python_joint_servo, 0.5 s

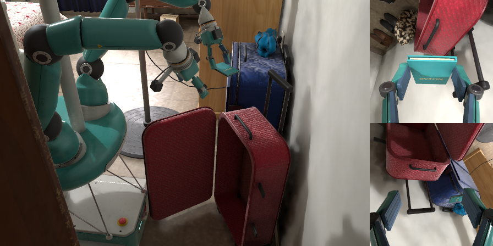R joints -12 17 82 8 68 -39, 515 -107 933, 20 49 -85, -75 63 20, 84. L joints 5 21 85 7 53 -58, 583 233 847, 37 -38 -85, 72 69 1, 59. Torso joints 299. Camera 615 -963 1420, -12 80 -58, 99 14 -1
right.servo_j([-0.205, 0.290, 1.433, 0.140, 1.190, -0.682])
right.gripper.move(0.084)
left.servo_j([0.087, 0.368, 1.479, 0.121, 0.925, -1.020])
left.gripper.move(0.059)
torso.move(0.299)

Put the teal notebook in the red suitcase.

right.servo_j([-0.135, 0.270, 1.555, 0.391, 1.140, -1.166])
right.gripper.move(0.081)
left.servo_j([-0.056, 0.329, 1.541, 0.176, 1.050, -1.214])
left.gripper.move(0.046)
